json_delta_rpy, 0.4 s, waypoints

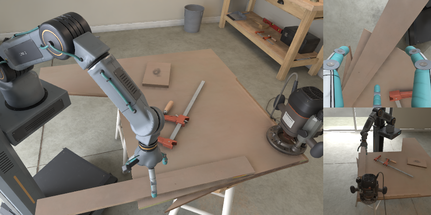R 56 -606 834, -6 -5 -100, 72 69 -8, 141, tips 0 -78 147, 68 39 147, -68 39 146. Camera -314 -840 1553, 65 34 -67, 49 -87 3

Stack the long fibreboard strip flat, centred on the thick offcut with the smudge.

{"arm": {"position": {"x": 0.3, "y": 0.6, "z": -49.9}, "grip": 1.00, "thumb": {"thumb_x": 0.0, "thumb_y": -0.7, "thumb_z": 0.2}, "index": {"index_x": -0.5, "index_y": -0.7, "index_z": -0.4}, "middle": {"middle_x": 0.6, "middle_y": 0.0, "middle_z": -0.4}}}
